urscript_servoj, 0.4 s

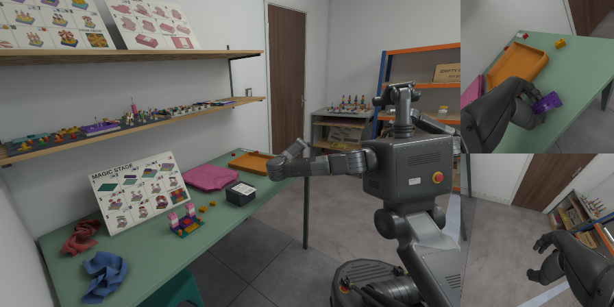R joints 65 69 -28 130 68 -96 47, 450 -301 133, 0 0 -100, 100 0 0, 44, tips 15 17 125, 24 76 125, 6 76 125, -10 40 66, -21 39 60. L joints 80 62 -67 114 47 -84 71, 544 316 22, 0 0 -100, -92 -38 0, 26, tips 15 -24 124, 24 -65 126, 6 -66 125, -10 -40 63, -21 -39 57. Torso joints 154. Base. Camera -729 830 648, 94 -10 -34, -14 -99 -9
servoj([1.1405, 1.1989, -0.4859, 2.2740, 1.1808, -1.6681, 0.8270]) # right
rq_move(138) # right
set_thumb([0.015, 0.017, 0.125]) # right
set_index([0.024, 0.076, 0.125]) # right
set_middle([0.006, 0.076, 0.125]) # right
set_ring([-0.010, 0.040, 0.066]) # right
set_little([-0.021, 0.039, 0.060]) # right
servoj([1.3919, 1.0865, -1.1737, 1.9892, 0.8140, -1.4744, 1.2432]) # left
rq_move(186) # left
set_thumb([0.015, -0.024, 0.124]) # left
set_index([0.024, -0.065, 0.126]) # left
set_middle([0.006, -0.066, 0.125]) # left
set_ring([-0.010, -0.040, 0.063]) # left
set_little([-0.021, -0.039, 0.057]) # left
set_torso([0.154])
set_base([0.000, 0.000, 0.0000])

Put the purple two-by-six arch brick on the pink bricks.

servoj([1.1411, 1.1990, -0.4855, 2.2752, 1.1813, -1.6688, 0.8279]) # right
set_index([0.023, 0.076, 0.125]) # right
set_little([-0.021, 0.039, 0.059]) # right
servoj([1.4332, 1.1419, -1.1269, 1.9941, 0.8973, -1.4806, 1.1530]) # left
rq_move(225) # left
set_thumb([0.018, -0.050, 0.116]) # left
set_index([0.022, -0.050, 0.121]) # left
set_middle([0.005, -0.054, 0.121]) # left
set_ring([-0.010, -0.040, 0.059]) # left
set_little([-0.021, -0.040, 0.053]) # left
set_base([0.000, 0.000, -0.0002])
